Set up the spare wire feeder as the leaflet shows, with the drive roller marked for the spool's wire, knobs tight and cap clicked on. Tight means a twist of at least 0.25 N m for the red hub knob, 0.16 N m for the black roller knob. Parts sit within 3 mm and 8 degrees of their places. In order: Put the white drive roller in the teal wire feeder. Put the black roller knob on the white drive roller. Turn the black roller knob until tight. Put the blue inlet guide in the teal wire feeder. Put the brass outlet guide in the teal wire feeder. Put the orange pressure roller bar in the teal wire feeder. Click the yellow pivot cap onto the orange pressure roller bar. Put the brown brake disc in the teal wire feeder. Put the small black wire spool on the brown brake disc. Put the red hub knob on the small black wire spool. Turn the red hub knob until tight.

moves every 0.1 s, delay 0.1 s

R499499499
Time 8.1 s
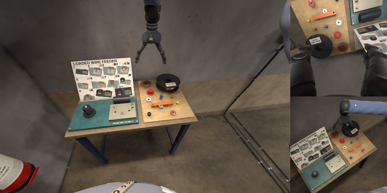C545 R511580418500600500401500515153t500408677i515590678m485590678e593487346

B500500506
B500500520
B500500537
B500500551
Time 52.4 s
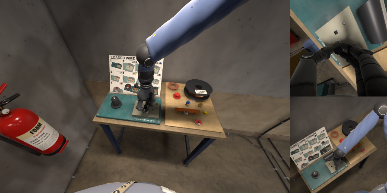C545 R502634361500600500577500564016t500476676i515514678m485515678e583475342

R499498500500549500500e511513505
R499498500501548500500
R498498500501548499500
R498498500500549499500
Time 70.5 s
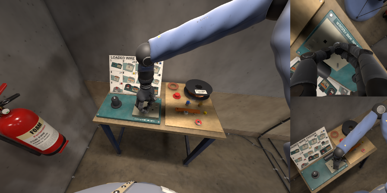C545 R502634361500600499415499447015t500478676i515515678m485516678e599500351

R499498500500529499500e502506502
R499498501500529499500
R498498500500529500500
R499498500500525500500e504504500
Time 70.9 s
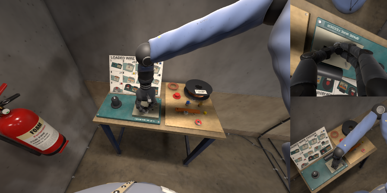C545 R502635361500600500401500487015t500478676i515515678m485515678e600504352

R499499499500489500500
R499499499
hold
hold
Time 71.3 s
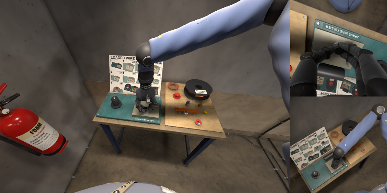C545 R502634361500600499401499488014t500478676i515515678m485514678e600503352

Ri500484493m500486494
Rt500510497i500492497m500493497
Rt500499500i500499500m500499500
Rt500498500i500501500m500501500
Rt500497500i500502500m500503500
Rt500497500i500503500m500504500
Rt500493500i500511500m500511500
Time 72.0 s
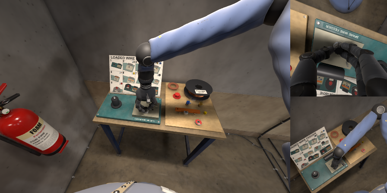C545 R502634361499600499401499488019t500476676i515517679m485516678e600503352

Rt500495500i500512499m500512499
Rt500499500i500508499m500508500
Ri500502500m500503500
hold
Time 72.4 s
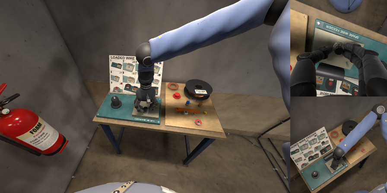C545 R502634361500600499401499488035t500470676i515527678m485527678e600503352

Rm500499500
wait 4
R500499500
hold
hold
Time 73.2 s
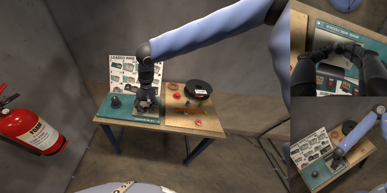C545 R503634361500600499401500488034t500471676i515528678m485527678e600503352

hold
R499490499
R501481499
R508475501
R517476504
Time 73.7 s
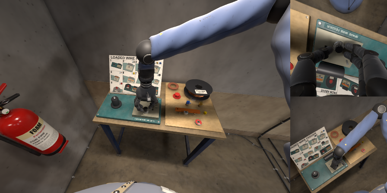C545 R503631361499600500401499488034t500471676i515528678m485527678e602501350

R534485510500499500500t500503500i500497500m500498500
R550495515500498499500t500501500i500499500m500499500e543499481
R558501516t500502500i500497500m500498500e547500478
R558502516500499500500t500499500i500499500m500501500e547503476
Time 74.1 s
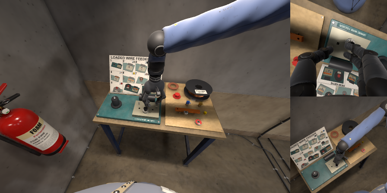C545 R514624364499600500401499487032t500473676i515526678m485527678e615498344

R557502516500498500500m500500501e545505475
R557502516t500499500m500501500e542506475
R558502516500499499500t500501500m500499500e538506475
R558502516500499499500t500499500e537507474
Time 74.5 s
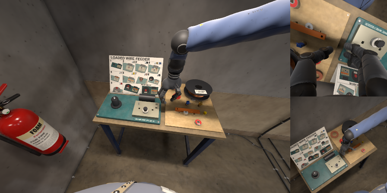C545 R542626373499600499401499484031t500472676i515525678m485527678e635499333

R558501516501498499500t500502499i500497499m500497499e534507474
R557502515t500501500i500499500m500499500e531508476
R551506514500499499500t500503500i500497500m500498500e526509480
R542510512500499499500t500507499i500495499m500495499e519511486
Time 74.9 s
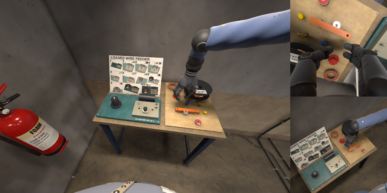C545 R568628380499600499402499482029t500473676i515524678m485525677e650502321

R525513507t500500501i500501500m500500501e511511494
R510513503t500498501m500501501
R502510500
R499505499m500501500
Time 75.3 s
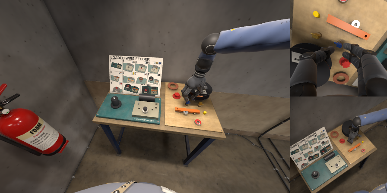C545 R580633383499600499402499481026t500475676i515523678m485523678e655505318

hold
R499499499
hold
hold
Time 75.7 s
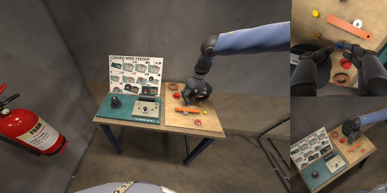C545 R581635383500600499402500481028t500474677i515524678m485524678e655506318

hold
R498509499501499500500
R497517499
R498516499
R498509500
